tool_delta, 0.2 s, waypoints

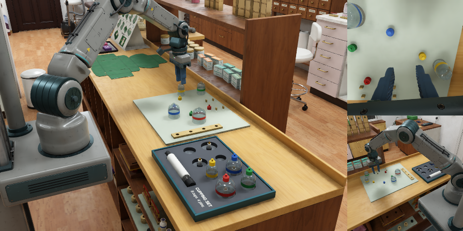R 21 525 1432, 4 100 2, -46 0 89, 34. Base. Camera 649, -1 44 90, 100 2 0

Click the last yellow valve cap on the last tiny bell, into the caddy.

R489534515499499499500 B500500500
